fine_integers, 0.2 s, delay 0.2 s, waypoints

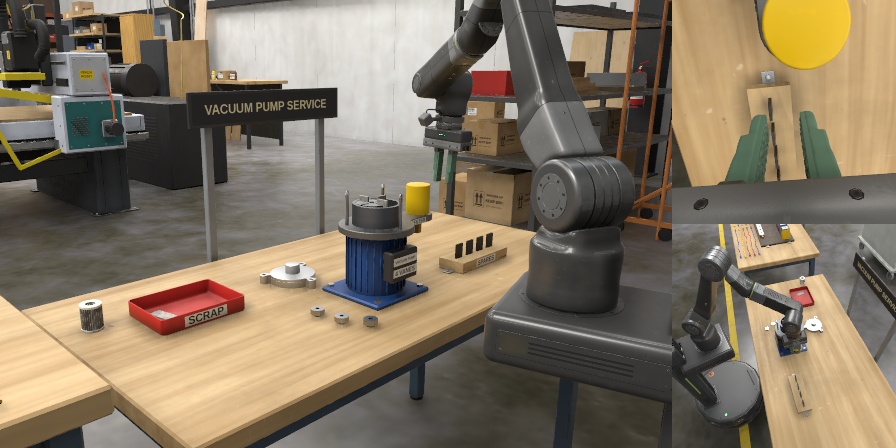R 443 -385 246, 6 2 -100, 96 -26 5, 24. Base. Camera -97 1036 514, 50 -83 -25, -86 -51 0
44287,-38492,24630,24748,19028,994,2371,0,0,0

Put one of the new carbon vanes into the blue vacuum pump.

41363,-43058,16051,24521,18836,1579,2371,-8,-17,-1
